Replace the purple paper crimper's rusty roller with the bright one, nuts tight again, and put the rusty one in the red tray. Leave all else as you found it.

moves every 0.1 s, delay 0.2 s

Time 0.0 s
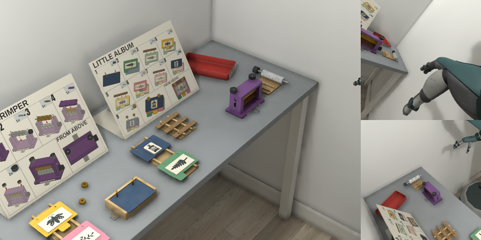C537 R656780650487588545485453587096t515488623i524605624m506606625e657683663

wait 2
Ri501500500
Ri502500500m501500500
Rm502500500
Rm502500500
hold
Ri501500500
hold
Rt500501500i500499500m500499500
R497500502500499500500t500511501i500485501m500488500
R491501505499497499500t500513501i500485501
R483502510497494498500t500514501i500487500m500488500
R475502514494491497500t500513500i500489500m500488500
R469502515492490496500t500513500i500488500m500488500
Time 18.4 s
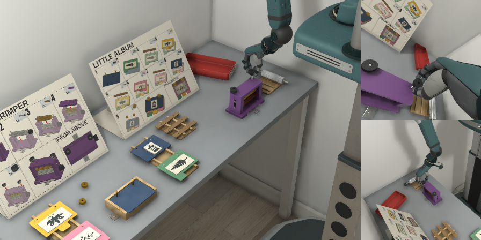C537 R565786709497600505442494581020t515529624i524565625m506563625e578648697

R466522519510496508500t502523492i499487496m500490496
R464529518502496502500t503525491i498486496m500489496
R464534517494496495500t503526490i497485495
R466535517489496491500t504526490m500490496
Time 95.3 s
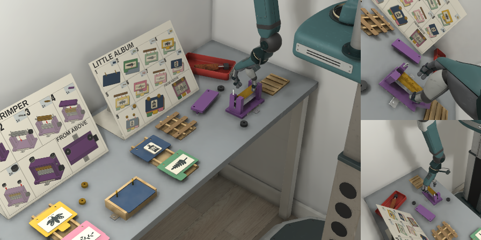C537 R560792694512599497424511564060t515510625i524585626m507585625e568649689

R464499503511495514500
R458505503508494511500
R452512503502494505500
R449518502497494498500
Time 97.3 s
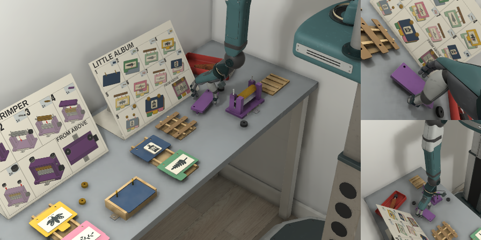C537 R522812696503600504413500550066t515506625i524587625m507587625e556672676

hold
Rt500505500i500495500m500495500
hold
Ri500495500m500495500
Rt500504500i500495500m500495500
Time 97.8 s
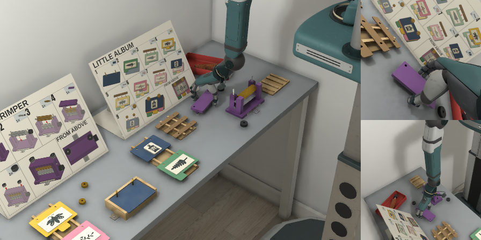C537 R522813696503600504413500550059t515510625i524584625m507584625e556672676

Rt500504500i500495500m500495500
Rt500504500i500495500m500495500
Rt500504500i500495500m500495500
Ri500498500m500498500
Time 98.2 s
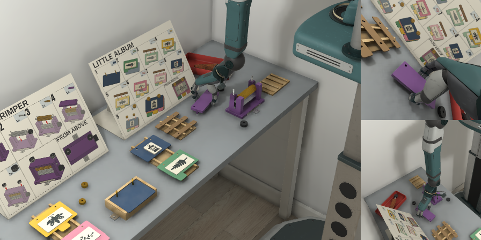C537 R522813696503600504413500550051t515513625i524579625m507579625e556672676

Rt501513498i500495499m500495498
Rt502522496i499491498m499491497
Rt502524495i499489498m499490497
Rt502524495i499487498m499487497
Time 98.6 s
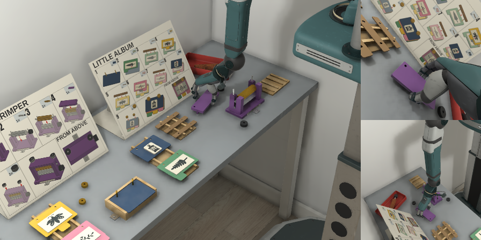C537 R522813696503600504413500550047t515515624i524577625m507578625e556672676

hold
Rt501524495
Rm500488497
R500498500
R500492500
R502483500501500501500
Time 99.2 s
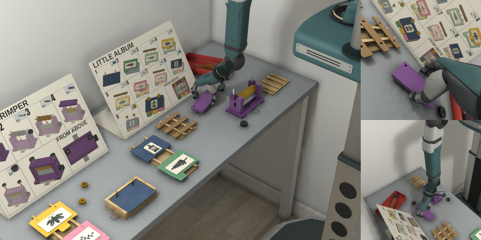C537 R522812696503600504413500550046t515515624i524577625m506577625e556672676

R510474500503501504500
R520468500505503507500
R529466500508504511500
R536467499509505513500
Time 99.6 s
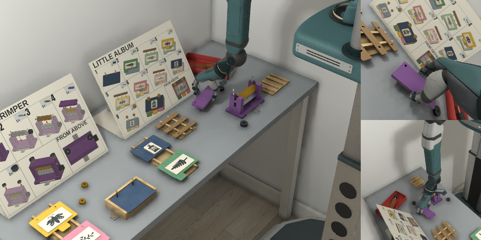C537 R524804696499600507414495551046t515515624i524577625m507577625e557664678

R541469498508506511500
R543471498505506506500
R542475497500506499500
R540478497494506492500
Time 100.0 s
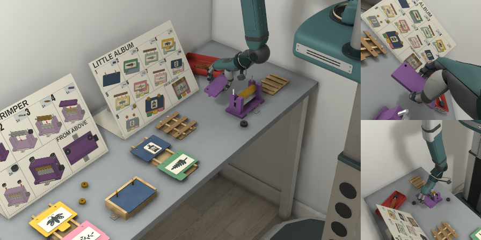C537 R541789696484597520421475556046t515515624i524577625m507577625e561658683

R536482497490506488500
R532487497488506488500
R523498497491504491500
R513507498495502494500
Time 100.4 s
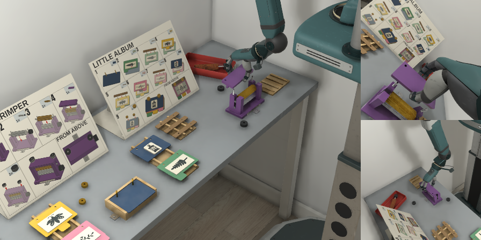C537 R557781693498600509424493565046t515515624i524577625m507577625e568645687

R505507500
R502502501
hold
hold
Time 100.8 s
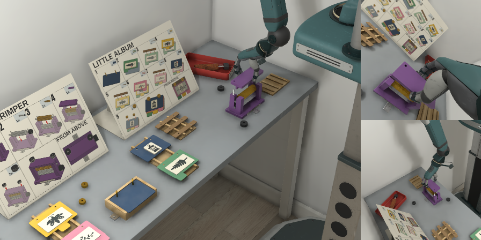C537 R560784693503600504425500566046t515515624i524577625m507577625e569645688

R500505501499500499500
R499511501
R499512501499501499500
R500511500
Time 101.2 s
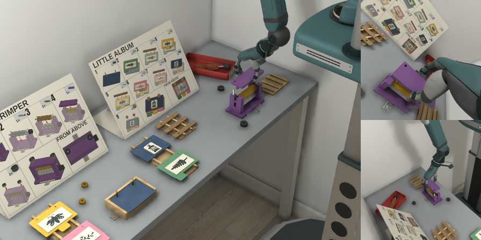C537 R561785693504600504425501566046t515515624i524577625m507577625e569647689

R500509500
R500508500500500500500
R500507500
R500508500
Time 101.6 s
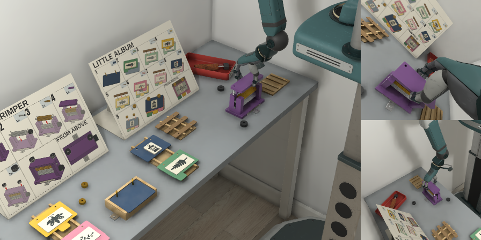C537 R560790693505600503425502567046t515515624i524577625m507577625e568651689

R500508500
R500508500
R501508499
R500507500
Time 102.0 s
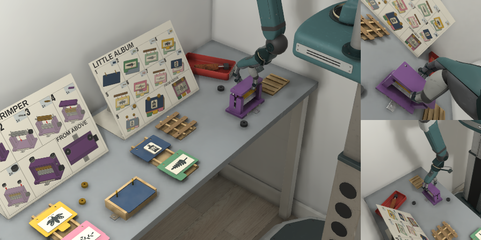C537 R560794693505600503425502567046t515515624i524577625m507577625e568655690

R500504500
hold
hold
Rt501512498i499494499m500494499
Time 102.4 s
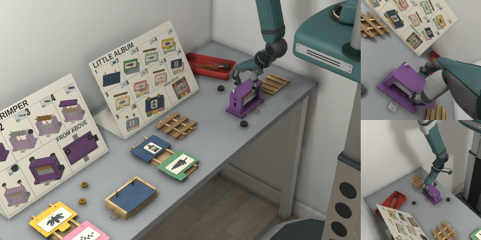C537 R560796693505600503425502567047t515515624i524577625m507577625e568657690

Rt501500500i500499500m500499500
Rt500498500i500502500m500502500
Rt500496500i500504500m500504500
Rt500492500i500509500m500509500
hold
Rt500496500m500504500
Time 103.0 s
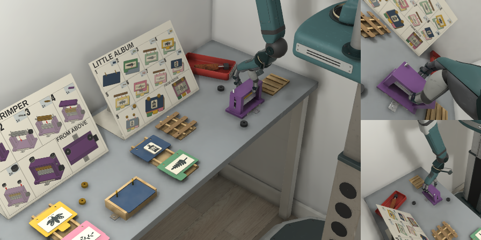C537 R560796693505600503425502567057t515510624i524582625m507582625e568657690

Ri500501500
R500496500t500501500
R500489500
R499481496501499501500
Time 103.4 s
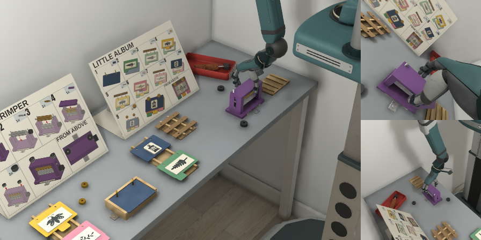C537 R560795693505600503425502567065t515506624i524586625m507586625e568656690

R497476488503498504500
R496480477505496507500t500512500i500488500m500488500
R495489466507493510500t500504500i500498500m500498500
R495498459505491509500t501511499i499495500m500495499
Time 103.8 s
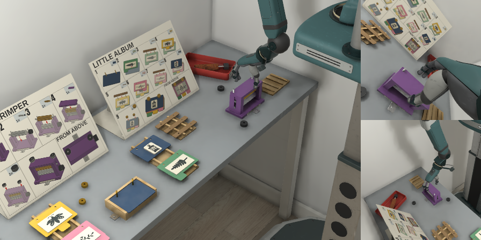C537 R559787688499600507423495564059t515510624i524583625m507583626e566651687

R495507454500490504500t500503500i500495500m500495500
R496516456495490498500t500503500i500495500m500495500
R497524462493491493500t500502500i500496500m500496500
R499530473493494492500t500509499i500496499m500497499
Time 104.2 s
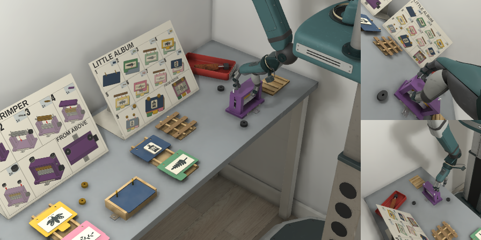C537 R557789671492599507416489553044t515517624i524576626m507576625e556660676

R499534484495497495500t500502500i500498500m500499500
R500531492498498498500t500507499i500495499m500496499
R500524497499499499500t500497500i500501500m500500501
R500515499
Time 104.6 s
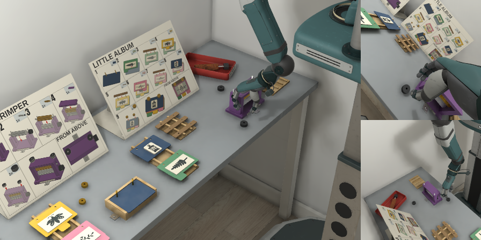C537 R557804663500600500412500548034t515523624i524572625m507573625e552669670

R500507500t500496501
hold
hold
hold
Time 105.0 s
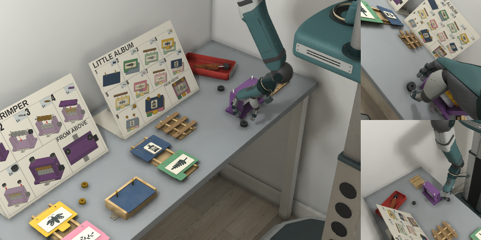C537 R557806663500600500412500548040t515519625i524574625m507574626e552673670

R499504500
R499510500
R499515500
R499517500
R499515500
R500511500
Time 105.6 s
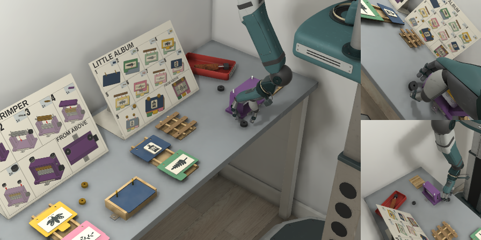C537 R557811663500600500412500548040t515519625i524574625m507574626e553678669

R500506500
hold
hold
Rt500506500i500496501m500494500
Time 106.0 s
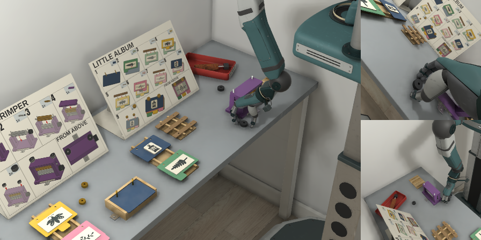C537 R557815663500600500412500548040t515519625i524574625m507574626e553681669

hold
Rt500506500i500495500m500494500
Rt500505500i500493500m500494500
Rt500505500i500493500m500494500
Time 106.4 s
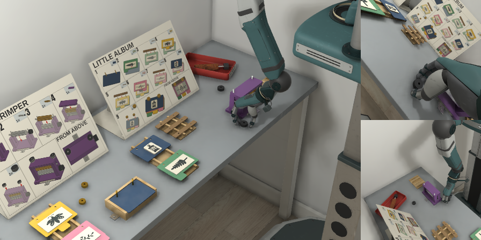C537 R557815663500600500412500548029t515525625i524570626m507568626e553681669

Rt500505500i500494500m500494500
Rt500500499i500495499m500499499
Rt500507498m499496498
Rt501514496i499495498m499494497
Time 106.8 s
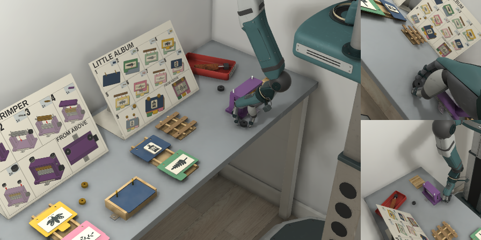C537 R557815663500600500412500548023t515526625i524564626m507564626e553681669

Rt502519495i499493498m499492497
Rt501517495m500492497
hold
Rt501515496i498492498
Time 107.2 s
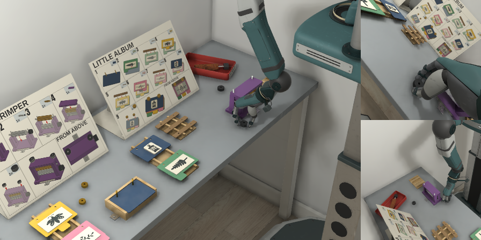C537 R557815663500600500412500548020t516529624i524564626m506564625e553681669

hold
hold
R500491501
R500482501
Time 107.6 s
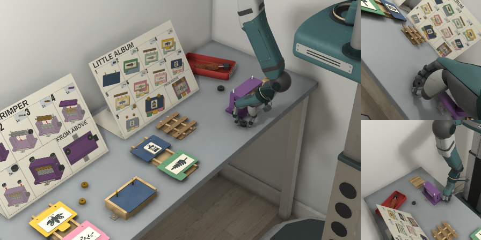C537 R557815663500600500412500548020t516529624i524564626m506564625e553681669

R500470501
R499461502501500502500
R496456509503502505500
R493456517505504508500
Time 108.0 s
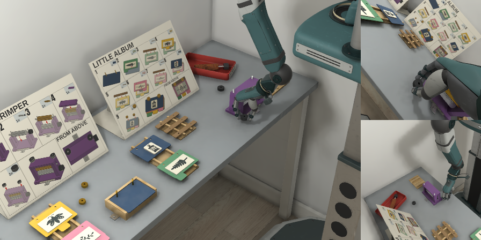C537 R556803663499600501412499548020t516529624i524564626m506564625e552670670

R489460526505506509500
R486467533504507506500
R485477536499507498500
R486488535494507491500
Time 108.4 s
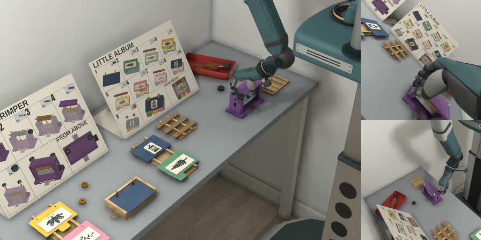C537 R551785675489599507417487555020t516529624i524564626m506564625e556656675

R491499526494505491500
R496507515496503494500
R499508506
hold
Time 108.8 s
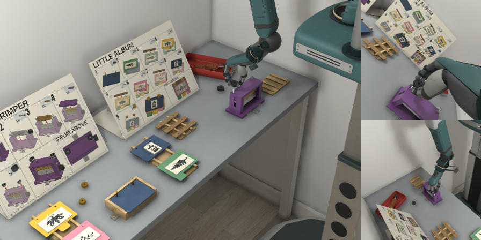C537 R548785684500600500420500560020t516529624i524564626m506564625e560646679

hold
hold
R501503500501500502500t500515496i499491497
R501507500502500503500
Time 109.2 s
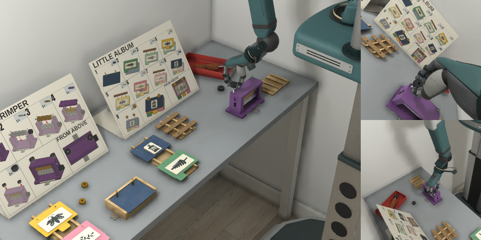C537 R548786684500600500420500560020t516529624i524564626m506564625e560647679

R500509500502500502500
R500509500
R500508500
R500507500
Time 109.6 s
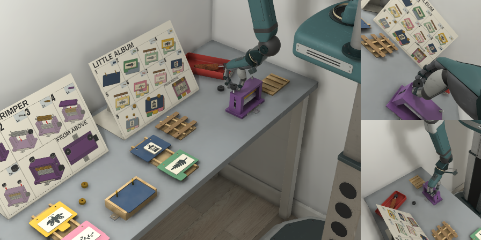C537 R548789684497600502420497560020t515528624i524563625m506564625e560651680

hold
hold
hold
Rt500508498i499496499m500496499
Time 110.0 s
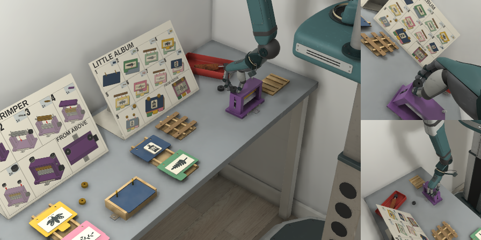C537 R548791684497600502420497560021t515528624i524564626m506564626e560653680

Rt500499500i500499500m500499500
Rt500498500i500502500m500502500
Rt500496500i500504500m500504500
Rt500496500i500504500m500505500
Rt500497500
Rt500499500i500502500
Rm500501499
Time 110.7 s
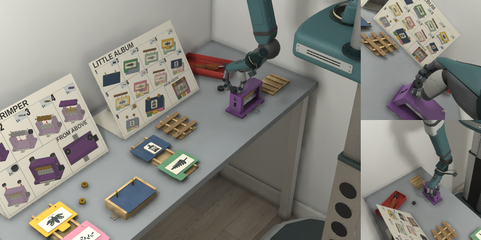C537 R548791684497600502420497560031t515524624i525569626m506570626e560653680

R497500495500498499500
R491500487498495498500i499500500
R492500482498495498500
R502500481499496499500
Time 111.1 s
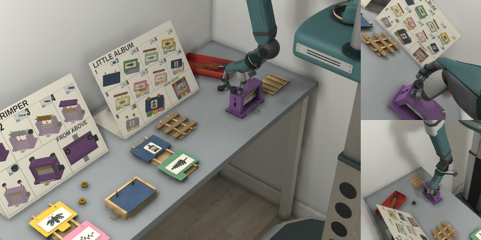C537 R547791682499600501418498558032t515523624i524570626m506570625e558653678

R512500492500500499500
R516499509500505500500
R519500520499509500500m499497500
R523501525499510499500m498490499
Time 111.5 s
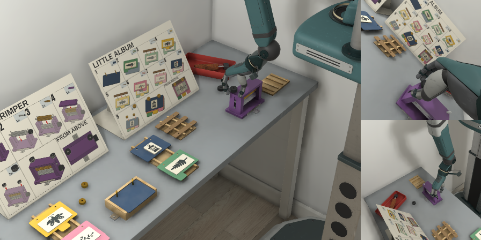C537 R549791679500600501418499557035t515524624i524570626m508578627e558653677

R514501526500508499500i499497499m498486497
R494501526i497489498
R478500516500499500500i499491498m500500499
R476500496500495500500i500498500m500503501
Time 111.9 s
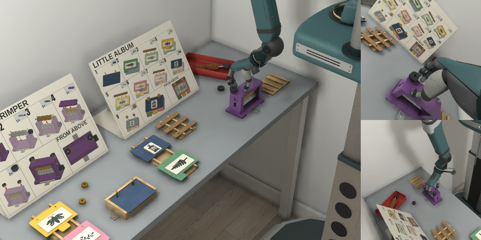C537 R550791690500600500424500565030t515523624i523570625m506567624e563652684

R480500481500492500500i500501500
R481499476500491500500
R490500476500493500500t509508500i500501500
R510501475t508511499
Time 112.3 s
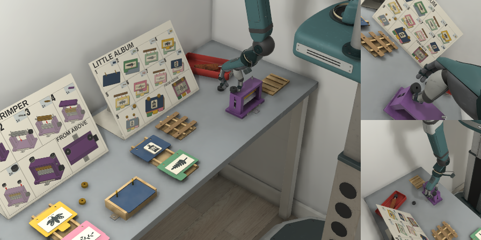C537 R543791684500600500418500557039t510516625i523569625m506570625e558651678

R525501485500501500500t502505500
R525499505500505501500t499500500
R521500519500509500500
R522501525499510500500m498490498
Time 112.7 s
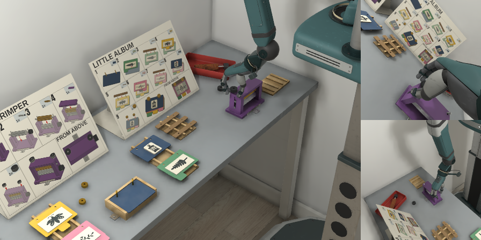C537 R549791680499600501419499558035t516525624i524570625m508581627e558653677

R514501526499508499500m499486497
R494501526i497489499
R478500516500499500500i498491499m500499500
R476500496501495500500i500498500m500502501
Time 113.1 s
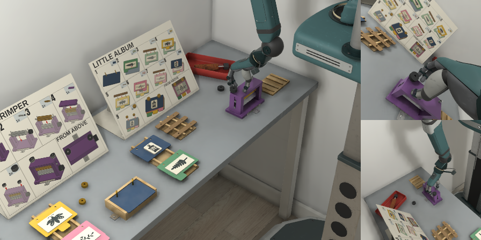C537 R550792690500600500424500565029t515524624i523569625m506567625e563652684

R480500481500492500500i501501500
R481499476500491500500t505502500
R490499476500493501500t510507500m500501500
R510500475t508511499
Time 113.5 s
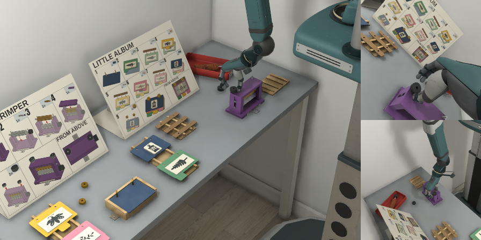C537 R544791684501600500418501557038t510516625i524569625m506569626e558651678

R525501485500501500500t502504499
R524500505500505500500t499500500
R520500519500508500500
R522501525499510500500m498490497
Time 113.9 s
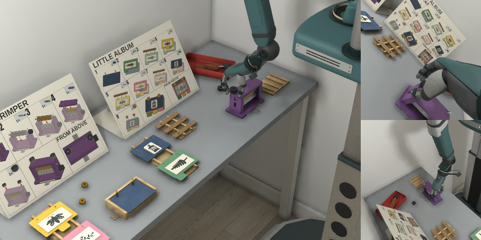C537 R549791680500600501419499558036t516525624i524570625m508580627e558653677

R514501526499508499500m498487497
R494501526i497490499m499493498
R478500516500499500500i497491499m500499500
R476500496500495500500i499498500m500502501
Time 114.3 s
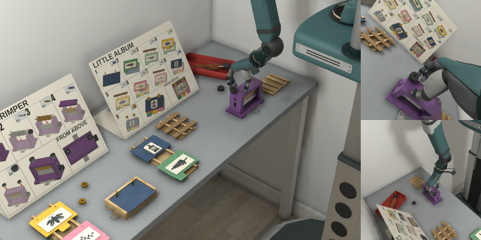C537 R550792690500600500424500565030t516524624i524570625m506567624e563652684

R480500481500492500500i500501500
R481500476500491500500
R490500475500493501500t510508500
R510500475t508511499
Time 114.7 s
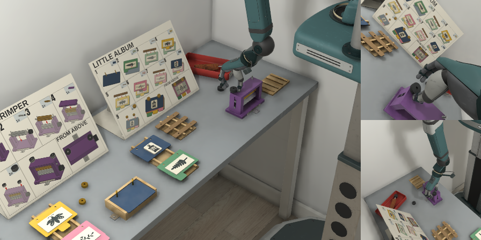C537 R543792684501600500418501557039t510516625i523570625m506570625e558652678

R525500485500501500500t502504500
R525500505500505500500t499500500
R521501519500508500500
R522501525499510500500m498490498
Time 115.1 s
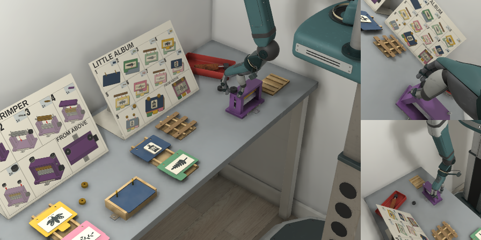C537 R549791680500600501419499558036t516525624i524570625m508581628e558653677

R514501526499508499500m498486497
R494501526i498489499
R478500516500499500500i499491499m500499500
R476500496500495500500i500498500m501502500
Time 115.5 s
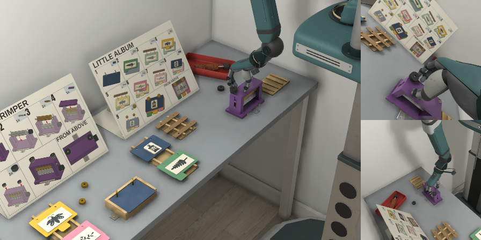C537 R552792689500600500424500565030t515524624i524571625m506567625e563653684

R480500481500492500500i500501500
R481499476500491500500
R490499476500493501500t509507500
R510500475t507510499
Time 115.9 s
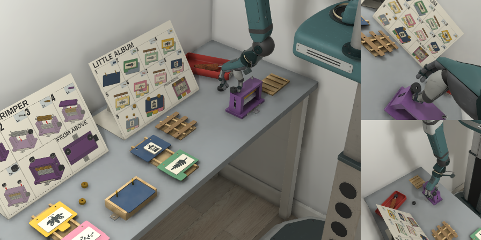C537 R543792684501600500418501557038t511516625i524569625m507569625e558652678

R525501485500501500500t502504499
R524500505500505500500t499500500
R520500519500508500500m499499500
R522501525499510500500m497491498
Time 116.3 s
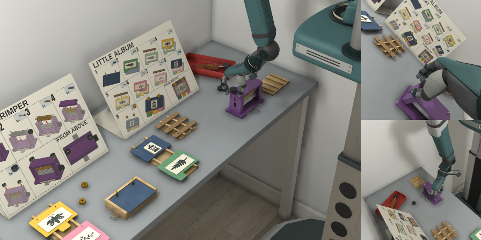C537 R549792679500600500418500557034t516525624i524570625m509578627e558653677

R522501520499509499500m497487498
R515501511i497490499
Ri498488499m500499500
Ri499491499m501502500
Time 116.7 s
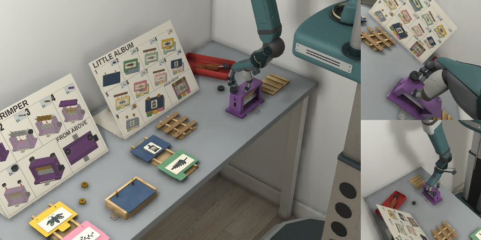C537 R555792686500600499425500566033t515523624i524574626m506568625e563653684

hold
R494500506
R480500515
R472500511500497500500i500501500
